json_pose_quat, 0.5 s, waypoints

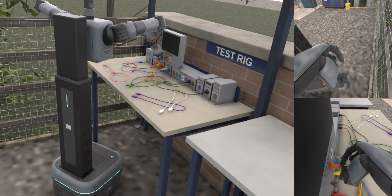R 622 -241 969, 49 -24 -84, -71 -67 -22, 0, tips 15 38 107, 24 53 109, 6 45 64, -13 42 57. L 277 440 992, 6 47 -88, 97 18 16, 18, tips 17 -22 108, 26 -71 109, 6 -44 74, -13 -41 66. Base. Camera -1251 -1208 1568, 79 46 -41, 53 -85 7
{"right": {"position": [0.622, -0.241, 0.969], "rotation": [0.007, 0.868, -0.407, 0.285], "gripper": 0.000, "thumb": [0.015, 0.038, 0.107], "index": [0.024, 0.053, 0.109], "middle": [0.006, 0.045, 0.064], "ring": [-0.013, 0.042, 0.057]}, "left": {"position": [0.277, 0.440, 0.992], "rotation": [0.128, -0.606, -0.758, -0.207], "gripper": 0.018, "thumb": [0.017, -0.022, 0.108], "index": [0.026, -0.071, 0.109], "middle": [0.006, -0.044, 0.074], "ring": [-0.013, -0.041, 0.066]}, "base": [0.000, 0.000, 0.000]}

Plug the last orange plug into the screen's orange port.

{"right": {"position": [0.628, -0.242, 0.967], "rotation": [0.005, 0.868, -0.405, 0.288], "thumb": [0.020, 0.053, 0.099], "index": [0.023, 0.037, 0.099], "ring": [-0.013, 0.041, 0.057]}, "left": {"position": [0.281, 0.438, 0.991], "rotation": [0.131, -0.606, -0.757, -0.206]}}
